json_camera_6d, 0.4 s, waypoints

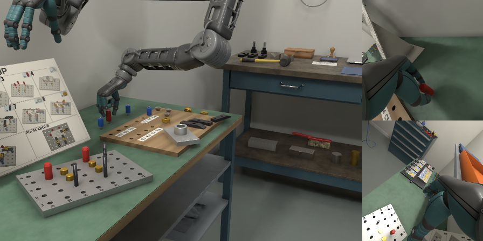R -318 -180 836, -1 95 32, -38 29 -88, 96, tips 15 -12 123, 21 106 124, 4 106 125, -13 107 122. L -275 -30 1405, -1 95 31, 83 -17 53, 14, tips 16 -26 125, 16 -67 126, 6 -43 74, -10 -40 66. Base. Camera 471, 1 -95 -32
{"right": {"position": [-0.318, -0.180, 0.836], "rotation": [0.927, 0.132, -0.352, -0.375, 0.294, -0.879], "gripper": 0.096, "thumb": [0.015, -0.012, 0.123], "index": [0.021, 0.106, 0.124], "middle": [0.004, 0.106, 0.125], "ring": [-0.013, 0.107, 0.122]}, "left": {"position": [-0.275, -0.030, 1.405], "rotation": [-0.555, -0.265, 0.789, 0.832, -0.165, 0.529], "gripper": 0.014, "thumb": [0.016, -0.026, 0.125], "index": [0.016, -0.067, 0.126], "middle": [0.006, -0.043, 0.074], "ring": [-0.010, -0.040, 0.066]}, "base": [0.000, 0.000, 0.000]}

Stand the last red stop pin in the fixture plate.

{"right": {"position": [-0.318, -0.181, 0.836], "rotation": [0.927, 0.132, -0.352, -0.376, 0.293, -0.879], "gripper": 0.096, "thumb": [0.015, -0.012, 0.123], "index": [0.021, 0.106, 0.124], "middle": [0.004, 0.106, 0.125], "ring": [-0.013, 0.107, 0.122]}, "left": {"position": [-0.275, -0.028, 1.406], "rotation": [-0.555, -0.266, 0.789, 0.832, -0.164, 0.530], "gripper": 0.000, "thumb": [0.015, -0.035, 0.125], "index": [0.016, -0.058, 0.126], "middle": [0.006, -0.043, 0.074], "ring": [-0.010, -0.040, 0.066]}, "base": [0.000, 0.000, 0.000]}
